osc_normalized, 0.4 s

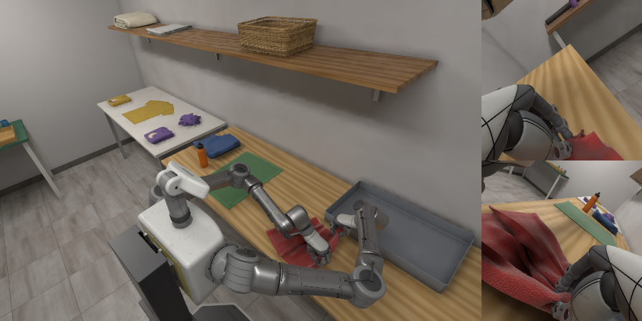R 649 -295 67, -1 11 -99, -3 99 11, 1, tips 18 48 131, 25 64 135, 7 66 135, -12 60 131. L 460 -301 70, 0 -7 -100, -3 100 -7, 0, tips 18 -47 132, 25 -64 135, 6 -63 135, -11 -59 132. Base. Camera -189 -608 1131, 54 61 -58, 70 -71 -9

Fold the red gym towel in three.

[0.012, 0.134, 0.371, -0.010, 0.009, -0.009, 1.00, 0.000, 0.006, -0.004, 0.000, 0.000, 0.000, -0.003, -0.007, -0.002, 0.000, 0.000, 0.000, 0.014, 0.151, 0.364, -0.014, 0.005, -0.012, 1.00, 0.000, 0.000, 0.000, -0.004, 0.011, -0.005, 0.001, 0.006, -0.002, 0.000, 0.011, 0.001, 0.000, 0.000, 0.000]
